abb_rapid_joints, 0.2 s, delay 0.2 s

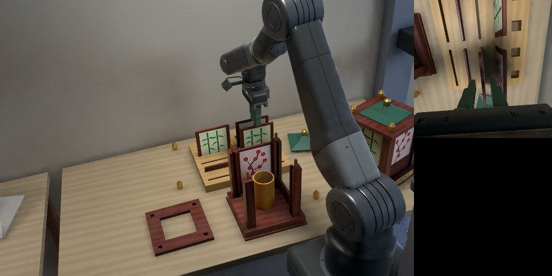R joints -8 44 75 0 61 -79, 618 9 151, 0 0 -100, 100 -6 0, 26. Torso joints 450. Camera -479 452 899, 80 -20 -56, -31 -95 -10
MoveAbsJ [-7.7,43.9,75.2,-0.3,60.8,-78.7], vmax, fine, tool0;
g_MoveTo 25.8;
Set_torso [450.0];

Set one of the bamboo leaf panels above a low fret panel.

MoveAbsJ [-7.7,45.7,76.1,-0.3,58.1,-78.7], vmax, fine, tool0;
